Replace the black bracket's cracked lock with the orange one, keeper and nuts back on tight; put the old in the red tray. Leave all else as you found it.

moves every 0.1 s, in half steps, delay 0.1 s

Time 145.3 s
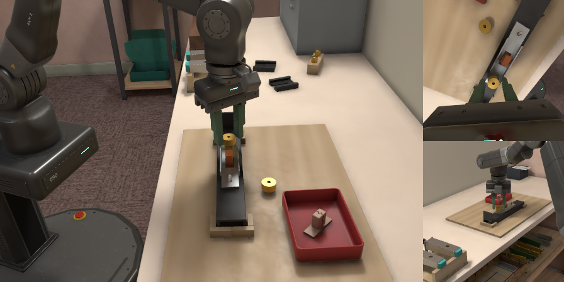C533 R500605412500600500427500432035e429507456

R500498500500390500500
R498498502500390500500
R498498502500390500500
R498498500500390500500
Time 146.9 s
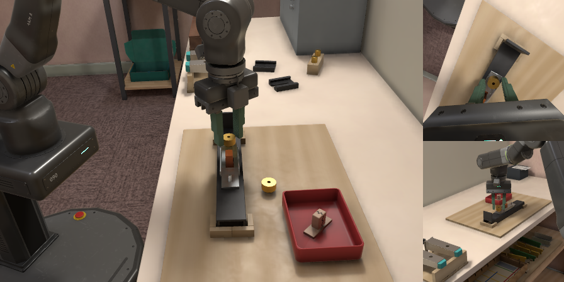C533 R500605412500600500581500559035e429507456

hold
hold
R498498502500500500485
hold
hold
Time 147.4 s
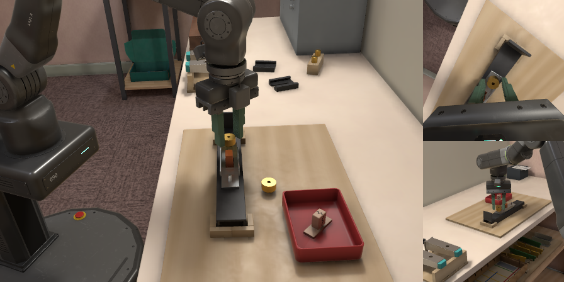C533 R501605412500600500580500560035e429508456

hold
R498498500500506498500
R498498500500528500500
R498498500500554500494
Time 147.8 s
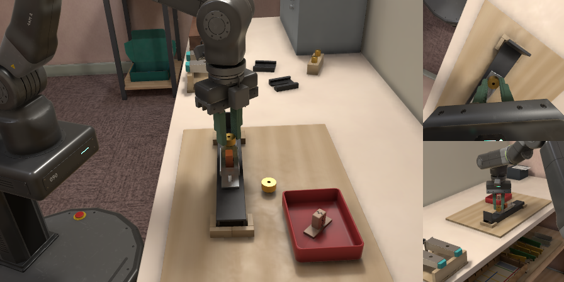C533 R500605412500600500583500556024e429507456

R498498500498580500500
R498498500500600500500
R498498500500608500500
R498498500498608500500
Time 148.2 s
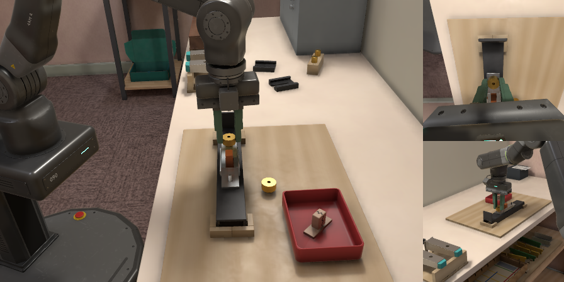C533 R500605412500600500599500484024e429507456

R498498500500608500500
R498500500500610500500
R498500500500610500500
R498500500500610500500
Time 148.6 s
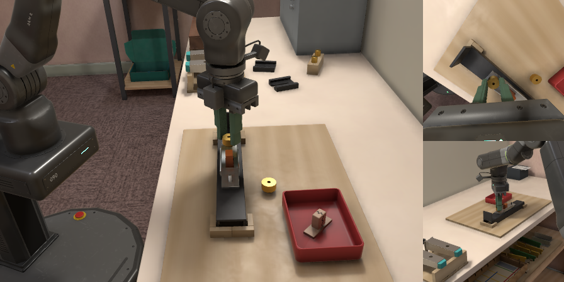C533 R500605412500600500555500416024e429507456

R498500500500610500500
R498500500500610500500
R498500500500610500500
R498500500500610500500
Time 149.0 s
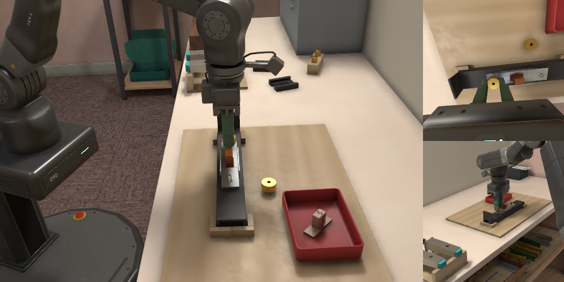C533 R500605412500600500485500401024e429507456

R498500500500610500500
R498500500500610500500
R498500500500610500500
R498500500500610500500
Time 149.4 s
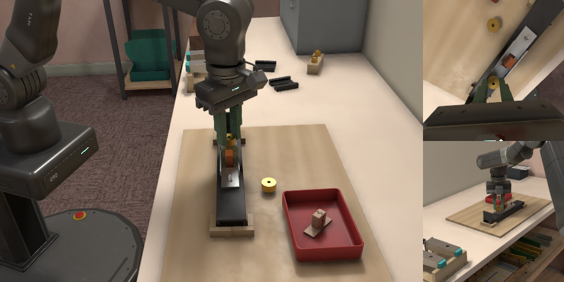C533 R500605412500600500416500445024e429507456

R498500500500608500500
R498500500500608500500
R498500500500610500500
R498500500500610500500
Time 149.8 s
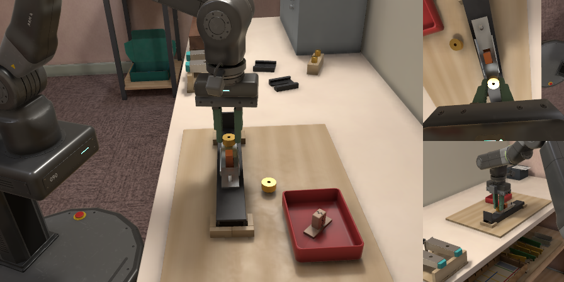C533 R501605412500600500403500525024e429507456

R498500500500610500500
R498500500500610500500
R498500500500610500500
R498500500500606500500
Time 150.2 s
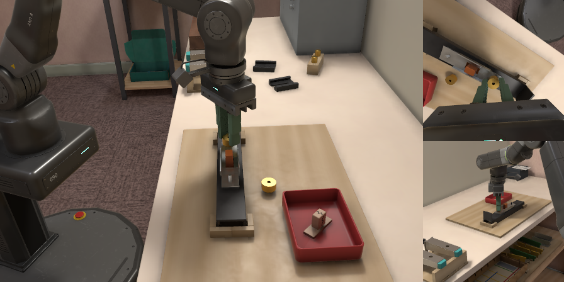C533 R501606412500600500454500589024e429507456

R498500500500590500500
R498500500500568500500
R498500500500538500500
hold
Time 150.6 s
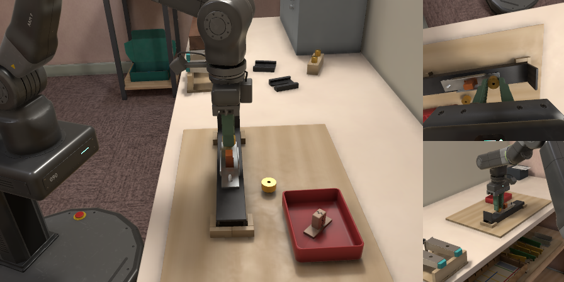C533 R501606412500600500512500599024e429508456

hold
R498500500500500500511
hold
hold
hold
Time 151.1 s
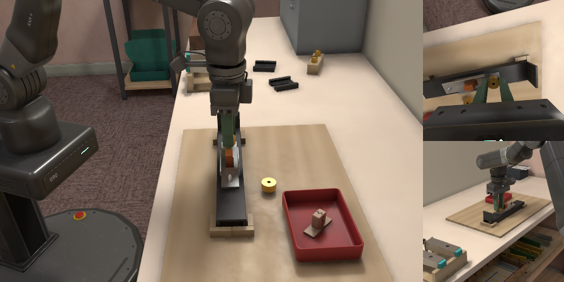C533 R501606412500600500515500599028e429508456

R498498500500496500500
R498496502500474498500
R500496502500446498500
R498496500500418500500
